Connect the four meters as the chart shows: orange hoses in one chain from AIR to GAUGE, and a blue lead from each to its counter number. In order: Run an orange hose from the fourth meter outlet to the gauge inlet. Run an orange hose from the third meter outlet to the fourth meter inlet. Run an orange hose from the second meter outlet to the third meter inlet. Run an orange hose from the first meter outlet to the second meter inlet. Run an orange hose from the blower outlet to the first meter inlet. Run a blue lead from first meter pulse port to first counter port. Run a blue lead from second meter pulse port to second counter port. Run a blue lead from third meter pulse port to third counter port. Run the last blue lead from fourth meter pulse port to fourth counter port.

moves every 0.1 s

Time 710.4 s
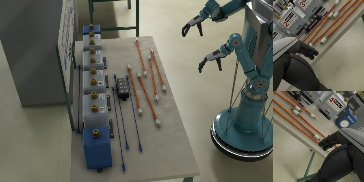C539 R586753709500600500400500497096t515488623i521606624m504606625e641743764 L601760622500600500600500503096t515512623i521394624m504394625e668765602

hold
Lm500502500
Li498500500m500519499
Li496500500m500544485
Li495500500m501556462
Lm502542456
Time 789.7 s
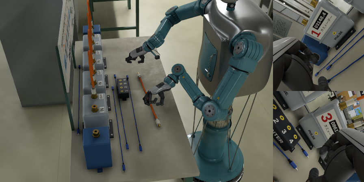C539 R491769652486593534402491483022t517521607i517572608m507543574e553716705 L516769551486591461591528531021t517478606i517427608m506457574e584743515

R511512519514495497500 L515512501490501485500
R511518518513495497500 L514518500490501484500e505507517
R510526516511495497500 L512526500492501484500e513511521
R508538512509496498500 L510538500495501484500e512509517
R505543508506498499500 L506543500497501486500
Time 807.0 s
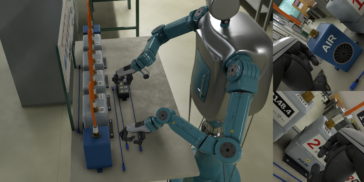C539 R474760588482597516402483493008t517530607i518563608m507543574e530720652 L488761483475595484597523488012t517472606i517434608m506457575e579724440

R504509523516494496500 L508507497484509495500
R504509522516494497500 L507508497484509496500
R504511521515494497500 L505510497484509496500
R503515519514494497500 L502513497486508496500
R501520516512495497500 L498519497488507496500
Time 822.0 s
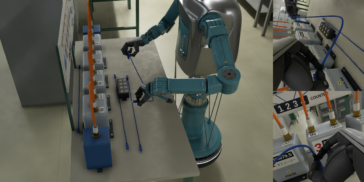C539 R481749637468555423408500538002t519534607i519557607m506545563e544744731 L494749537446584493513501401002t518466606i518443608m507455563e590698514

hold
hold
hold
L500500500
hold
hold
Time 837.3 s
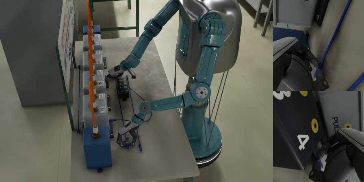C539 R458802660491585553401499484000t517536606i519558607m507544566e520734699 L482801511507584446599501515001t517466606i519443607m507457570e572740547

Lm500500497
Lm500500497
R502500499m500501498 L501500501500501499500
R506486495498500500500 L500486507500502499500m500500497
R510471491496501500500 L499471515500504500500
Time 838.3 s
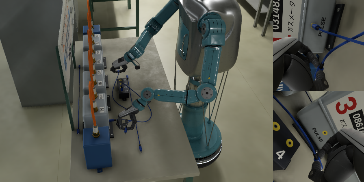C539 R465788654491594533401494491001t518535607i518558608m507545562e522736708 L480787526495584446600501492001t518465606i519443608m507456563e578738541

R509491494482505502500t501512493i503489493 L497488530500518500500t501491495i501508495m500499499
R508491493482505502500t500507496i501493496m500500499 L496489530500518500500i500509495
R509492493482505502500 L496488530501518500500
R509492494483505502500i498493496 L496488530501518500500t502493497i501508496
R509492494483505502500m500500501 L497488530500518500500t502491496i501509495
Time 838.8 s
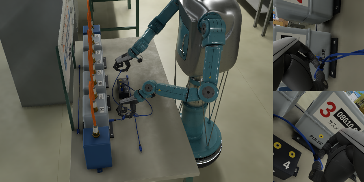C539 R470783649490599502401490502002t518535606i518558607m507545561e527739716 L477780542477584450592501460002t517466606i519443608m507455562e579733536

R509492494482505502500 L496488530500518500500t502492496i501508495
R509492493482505502500 L496488529500518500500
R509493493483505503500e514506512 L496488529501517499500
R509493493483505503500 L496488529501517499500
R509493493482505502500 L496488529500518500500
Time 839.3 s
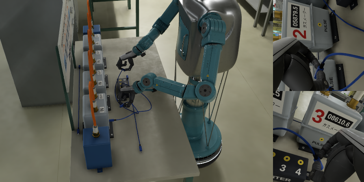C539 R475778644484594469402489517002t518535606i518558607m507545563e534742722 L474773560462584461572500430002t518466607i518443608m507455562e574729532

R509493493482505502500 L496488530500518500500
R510493493482505502500 L496488530501518500500
R510494493482505502500 L495488529501518500500
R509494493482505503500 L495488529500518500500
R509494493483505503500e519505505 L496488529500518500500
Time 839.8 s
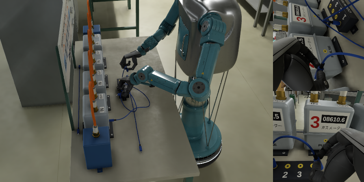C539 R479774639477578442404493529002t518535606i518558607m507545563e545746726 L471767576451583475545500411002t518466607i518443608m507455562e567724530

R509493492483504502500 L496488529501518500500i501507496
R509494492482504502500 L495489529501518500500
R507498493483505502500 L494492527500517500500
R504503493485504502500t501510495i502491495 L492498524500515500500
R496515494489503502500t501509496i502492496 L487511516500511499500
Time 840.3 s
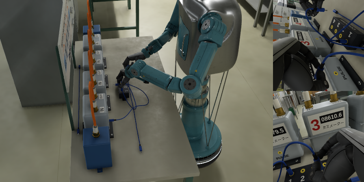C539 R482773635470557424407499537002t518535606i519558607m507545563e556749725 L468763590446583491517500401002t518466607i518443608m507455562e557722532

R489523495493502501500 L483521509500506499500
R491518497 L488517504500503500500t501491495i502508496
Rt501510495i501490494 L496507501t500491495
R500501500i501491495 Li501507496
Rt501508496i501492495
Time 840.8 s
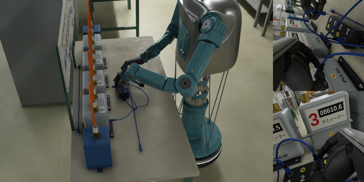C539 R479779634468554422407500538001t518535607i519558608m507545563e558750722 L464769592446584493513500401002t517466606i519443608m507455562e552724537

Rt500508496 Lt501492496
hold
R499500497e496500499 L499503501
R491502486498500501500e492501486 L497517505501499497500
R484504475497500502500e490503473 L495531509501499495500
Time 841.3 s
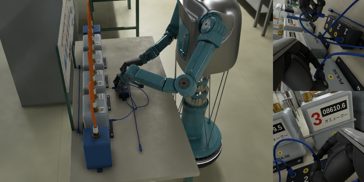C539 R477779630468552421407500538001t517535607i519558608m507545563e556750720 L463774593448585493514501401002t517466606i518443608m507455562e552725538

R482505472497500502500e490502470 L494534510501499496500
R484505476498500502500t501510495i501490494e490501473 L493530508500499497500t502491495i502508495
R488504481t502512494i502488493e492500478 L492523506500500498500t501488494i502511494
R491504486499501501500t502514492i503487492e494500483 L492517505500500499500t502486493i503513493
R496503492t501510495i502491495m500500499e497499490 Lt501487494i502512494
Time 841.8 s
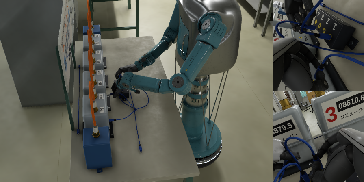C539 R470781619466549420408499538001t518535607i520558608m507545563e552751707 L459786596452587494514501401002t517466606i518443608m507455562e547729547

R499501497500500500500t500508496e499499497 L499502501t501491495i502509495
Ri502492495 Lt501490495
Rm500500501 Li502509495
hold
hold
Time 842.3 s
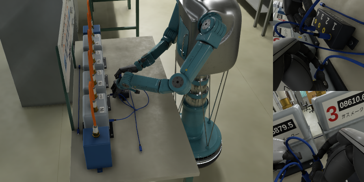C539 R470782619466549420408499538001t517535607i519558608m507545563e552751706 L459787597452587493514501401002t517466607i519443608m507455562e547729548

R501502501 L499500500
R501506501500500498500 L498500500
R501508500 L496500500
R501506500 L495500499
R501506500 L495500499
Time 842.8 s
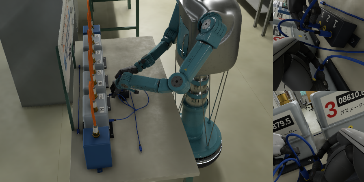C539 R471784619467550420408501538001t517535607i519558608m507545563e552751705 L457787596452587493514500401002t517466607i519443608m507455562e546729548

R500506500 L495500499
R500504500
L498500500
Rt502510494i501490494
R500502500t502512493i502488493
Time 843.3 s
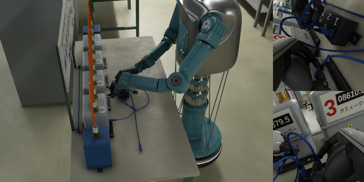C539 R471785619467550420408500538002t517535607i519558608m507545563e552751705 L456787596452587493514501401002t517466607i519443608m507455562e545729549

Rt502514492i502486492 Lt502488494i502511493
Rt501515492i501486491 Lt502486493i502513492
Rt501514492i497488492 Lt502488494i501511493
Rt503516491i500486490 L500500501t501489494i499510494
Rt503517490i500485489 Lt501488493i500511493
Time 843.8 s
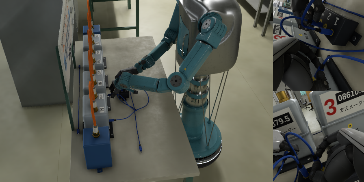C539 R471786619467550420408501538001t517535606i522557608m507545563e553751705 L456787596452587493514501401001t517466607i520444608m507455562e545729549

Rt503518489i500484488 Lt501490495i500509495
R499502499i502484489 L498500500i502509495
R499504499 L497499500t501488494i502511494
R500507500 L494498499t502486492i503512492
R501510501 L491498498t502484491i503514491
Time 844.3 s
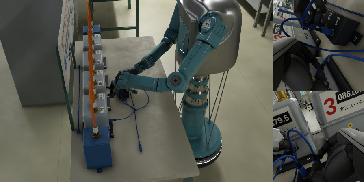C539 R470787619467550420408500538001t518535607i519557607m507545563e552751704 L456787596452587494514501401002t518466607i518444608m507455562e544729550

R501511501 L489497497t502482490i504516490
R502514502 L490498497t502481489i504517489
R502516502 L488497496t501480488i504518488
R502517501 L487497495
R502513501
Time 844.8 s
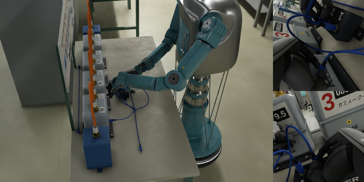C539 R470790619467549419408500538001t522535607i519557607m507545563e554751703 L453786596452588494514501401002t521466607i519444608m507455562e541728552

L491498496
hold
R502510501
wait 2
L497499498
L500500499i504517488
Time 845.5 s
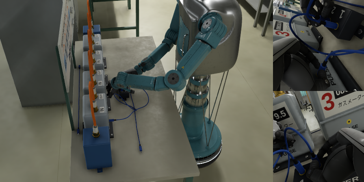C539 R470790619467549419408500538001t522535607i519557607m507545563e554751703 L452786596452587494514500401001t521466607i519444608m507455562e541728552

Lt499486492i503512492m500501503
Lt498496497i501501497m500501506
Lt497504499i499493499m500501510
Lt497506500i499491499m500501508
Lt498507501m499499504
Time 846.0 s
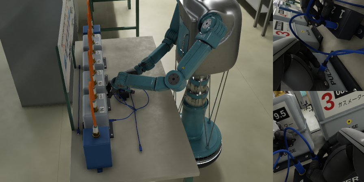C539 R470790619467549419408500538001t522535607i519557607m507545563e554751703 L452786596452587493514501401005t518468606i518438607m507456571e541728551

Lt500503500m499500503
Li500500501m499500503
L500501500i500501500m500500502
L502505500499501503500i500501500m500500501
L504508499498501506500
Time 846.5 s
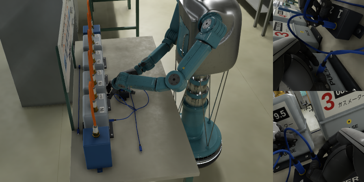C539 R470790619467549419408500538001t522535607i519557607m507545563e554751703 L453787596449586493514500401010t518471606i518435608m506456574e542728551

L503506499499501505500
hold
hold
L499501500500500500500t500498500i500503500
Lt500495500i501505500
hold
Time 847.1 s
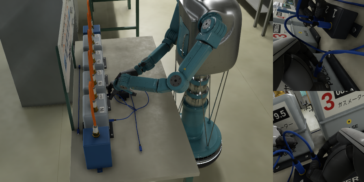C539 R470790619467549419408500538001t522535607i519557607m507545563e554751703 L453788595446584493513500401007t518469606i518437608m506457574e544729551

Li501505500
Li500505500
Lt500499500i500505500
Lt500500499i500503498
Lt501491495i502510494m500500497
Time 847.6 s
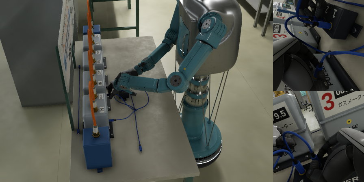C539 R470790619467549419408500538001t522535607i519557607m507545563e554751703 L453788596446584493513500401002t518466606i518442608m506457574e544729551

Lt502484491i504516490
Lt502483490i504517489m500500497
Lm500500497
Lt502487494i503514492m500500497
Lt501491497i502510495m500500497
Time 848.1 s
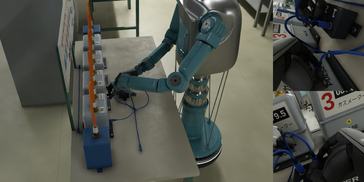C539 R470790619467549419408500538001t522535607i519557607m507545563e554751703 L453788595446584493513500401000t518464605i519443608m506456570e544729551

Lt501493498i502509496m500500497
Lt501493497m500500497
Lm500500497
hold
Lm500500497
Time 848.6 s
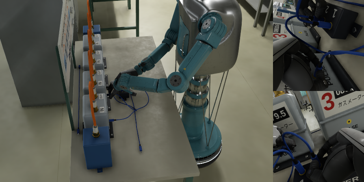C539 R470790619467549419408500538001t522535607i519557607m507545563e554751703 L453788595446584493513500401000t518465606i520443608m506456565e544729551

L499502500
hold
Lm500499499
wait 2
L498501500t501491496i501511494
L497500500t501490496
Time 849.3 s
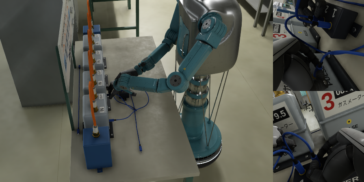C539 R470790619467549419408500538001t522535607i519557607m507545563e554751703 L453788596446584493513500401000t518465606i519444608m506455563e544729551

L494498499t501489495i501512493
L490496498t502487493i503514491
L488495497t501485492i501516490
L487494498t501483491i498517489
L487494497t501481490i503519487
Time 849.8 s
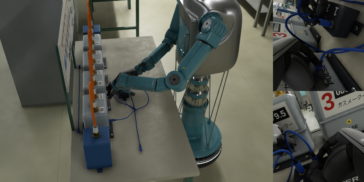C539 R470790619467549419408500538001t522535607i519557607m507545563e554751703 L452788596447585493512499401000t520464605i520444608m506455563e542729552

Lt501479488i503521485
Li504521485
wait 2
R501506500 L491495497
R501503499 L495497498
R500500498 L498499499
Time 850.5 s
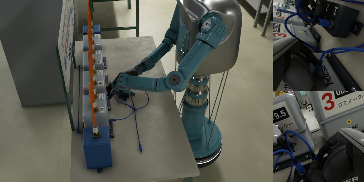C539 R470790619467550420408500538001t522535607i519557607m507545563e554751703 L452788596447584493512500401000t519464605i519444608m506455563e543729552

R499497497 L501501500
hold
L500500501
Lt502482490i504519487
hold
Rt499514492i502488493 Lt502484491i504517489m500499500
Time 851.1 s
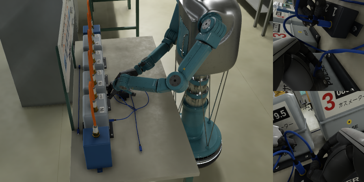C539 R470789619467550420408501538001t521535607i519557607m507545563e553751703 L452788596446584493513500401000t518464605i519444608m506455563e544729551

R499499497t500505498i501495498 L499500500t501489495i502512493m500500502
R499500497t500499500i499500500 Lt500498499i500501497m500502507
Rt500498500i499501500 Lt500504501i499494499m500501507
R500500499t500499500 L500500500t499502501i498497499m500500506
R502497504t500499500i500501500e498500509 L503494501t499508503i498491500m500500506
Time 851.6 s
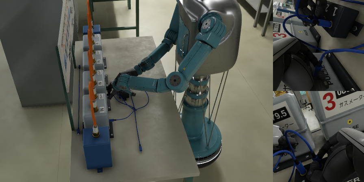C539 R470789619467550420408501538003t521533607i519558607m507545563e553751702 L452788596446584493513500401003t518467606i518440607m506456570e544729551

R505493512t500496501i499504500 L508487501t499509501m500500505
R509486522t499493501i499508500m500499505 L514478502t500507500i499495500m500500502
R512480527t498494501m500499506 L519470502t500502499m500500501
R511469519t497497499i499505500m500500506 L525465502t500499500
R509460507m500500506e496496520 L528464503
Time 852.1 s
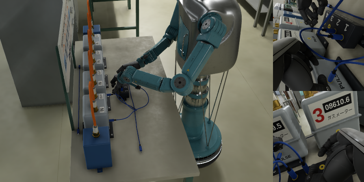C539 R475780629467550420408501538013t519527608i518566607m507544568e555751716 L461775597446584492513500401014t517474606i517433608m506457574e549727542

R508455500m500499505e492496514 L529464503t500499500
R508454500m500499504e492497509 L530464504
R508454501e492497506 L530463504
R507457501e491497503 L528466503
R504473500 L517479501
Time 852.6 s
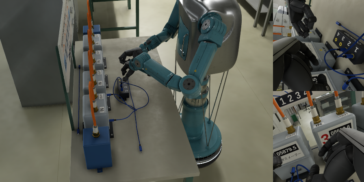C539 R479756629467550420408501538013t518527606i517567607m507543574e551749721 L476756599446584492513500401013t517473606i517433608m506457574e557722533

L506493501
hold
hold
hold
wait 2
L500499500
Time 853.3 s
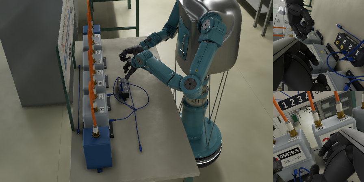C539 R479754629467550420408501538013t518527606i517567607m507544574e551749721 L478754599446584493513500401013t517473606i517433608m506457574e557721532

hold
hold
hold
R500501504507498499500 L503502486500493500500
R500502508515496498500 L506504472500485500500
R499502510519495497500 L508505465500482500500
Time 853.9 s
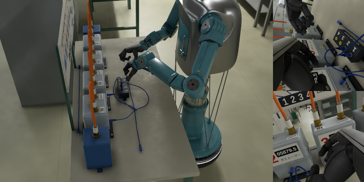C539 R479755631470558425407498536013t518527606i517567607m507544574e548748722 L479754593447584487523500403013t517473606i517433608m506457574e561721529

R499502510519495497500 L508505465500482500500
R499503510518496497500 L508505466500482500500
R499503509518496498500e479491500 L508505466499483500500
R499502509519495498500 L507505465499483500500
R499503509519495497500 L507505466500482500500
